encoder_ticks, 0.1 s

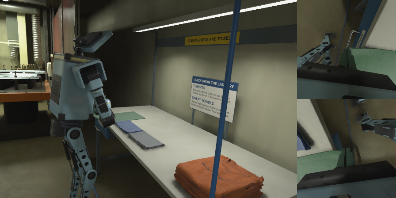R joints 26 10 -69 117 -160 102 174, 216 38 837, 8 17 -98, -99 14 -6, 3. L joints 3 61 -29 131 -133 82 -49, 247 302 843, 6 -8 -100, 99 -14 7, 2. Torso joints 518. Base. Camera -528 -1572 1404, 60 77 -20, 79 -61 6
2341,2159,1267,3374,231,3209,4023,3,2087,2740,1716,3543,536,2982,1489,2,518,0,0,2048

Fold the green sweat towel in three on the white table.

2336,2156,1268,3375,229,3214,4023,6,2083,2743,1716,3544,541,2981,1491,0,518,0,0,2048
